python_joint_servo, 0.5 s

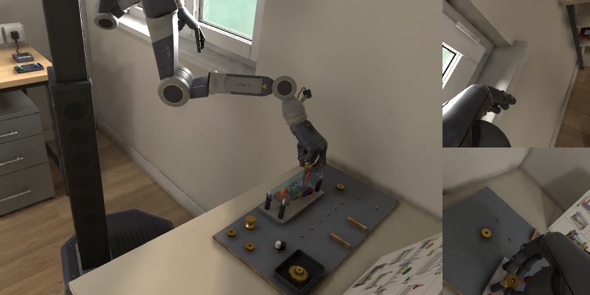R joints 7 17 25 77 -28 -62 37, 471 -462 88, 0 0 -100, 45 -89 0, 15, tips 14 32 124, 24 62 125, 7 61 124, -10 42 56, -22 41 52. L joints -92 -39 77 137 34 -93 20, 315 178 252, -16 6 -98, -93 34 17, 96, tips 15 12 123, 21 -106 124, 4 -106 125, -13 -107 122, -28 -104 102. Torso joints 733. Base. Camera -163 -1142 671, 39 76 -53, 91 -41 8
right.servo_j([0.124, 0.298, 0.431, 1.351, -0.494, -1.084, 0.647])
right.gripper.move(0.015)
right.move_thumb(0.014, 0.032, 0.124)
right.move_index(0.024, 0.062, 0.125)
right.move_middle(0.007, 0.061, 0.124)
right.move_ring(-0.010, 0.042, 0.056)
right.move_little(-0.022, 0.041, 0.052)
left.servo_j([-1.600, -0.676, 1.349, 2.387, 0.593, -1.623, 0.341])
left.gripper.move(0.096)
left.move_thumb(0.015, 0.012, 0.123)
left.move_index(0.021, -0.106, 0.124)
left.move_middle(0.004, -0.106, 0.125)
left.move_ring(-0.013, -0.107, 0.122)
left.move_little(-0.028, -0.104, 0.102)
torso.move(0.733)
base.move(0.000, 0.000, 0.000)

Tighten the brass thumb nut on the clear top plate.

right.servo_j([0.523, 0.252, 0.128, 1.389, 0.044, -0.993, -0.128])
right.gripper.move(0.021)
right.move_thumb(0.013, 0.028, 0.124)
right.move_index(0.024, 0.064, 0.125)
right.move_middle(0.007, 0.064, 0.125)
right.move_ring(-0.009, 0.041, 0.057)
right.move_little(-0.022, 0.040, 0.053)
left.servo_j([-1.598, -0.676, 1.347, 2.387, 0.593, -1.621, 0.341])
